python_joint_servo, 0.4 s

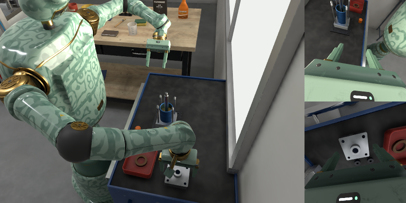R joints 103 32 -123 77 -97 77 -73, 543 -244 47, 0 0 -100, -100 0 0, 102. L joints 70 80 -74 119 146 -68 133, 363 225 152, -1 -77 -64, -100 0 1, 70. Torso joints 420. Base. Camera 575 -636 795, -19 68 -71, 97 22 -5
right.servo_j([1.797, 0.565, -2.142, 1.339, -1.686, 1.350, -1.280])
right.gripper.move(0.102)
left.servo_j([1.217, 1.388, -1.294, 2.078, 2.548, -1.188, 2.319])
left.gripper.move(0.070)
torso.move(0.420)
base.move(0.000, 0.000, 0.000)

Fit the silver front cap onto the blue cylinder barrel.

right.servo_j([1.737, 0.551, -2.140, 1.308, -1.696, 1.303, -1.266])
